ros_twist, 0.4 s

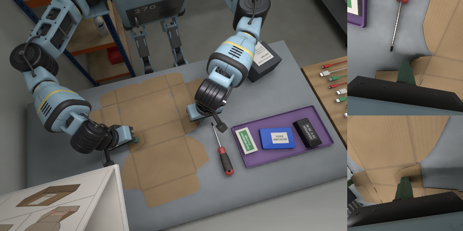R 628 -243 26, 0 42 -91, 0 -91 -42, 0. L 626 17 32, 0 -4 -100, 1 -100 4, 0. Base. Camera 807 -120 703, -32 6 -95, 30 95 -4

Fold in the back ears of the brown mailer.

right_twist: {linear: {x: 0.000, y: 0.008, z: -0.015}, angular: {x: 0.00, y: 0.00, z: 0.00}}
right_gripper: {position: 0.000}
left_twist: {linear: {x: 0.001, y: -0.005, z: -0.002}, angular: {x: -0.40, y: 0.00, z: 0.00}}
left_gripper: {position: 0.000}
cmd_vel: {linear: {x: 0.000, y: 0.000}, angular: {z: 0.000}}
